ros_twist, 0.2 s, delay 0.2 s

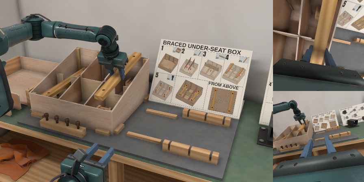R 384 -28 182, 58 82 0, 82 -58 0, 40. L 495 443 200, 23 33 -91, 81 -58 -1, 37. Base. Camera 331 -756 723, 18 88 -44, 98 -20 1

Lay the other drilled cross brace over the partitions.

right_twist: {linear: {x: 0.000, y: 0.000, z: 0.000}, angular: {x: 0.00, y: 0.00, z: 0.00}}
right_gripper: {position: 0.040}
left_twist: {linear: {x: -0.002, y: 0.006, z: -0.038}, angular: {x: 0.00, y: 0.00, z: 0.00}}
left_gripper: {position: 0.028}
cmd_vel: {linear: {x: 0.000, y: 0.000}, angular: {z: 0.00}}
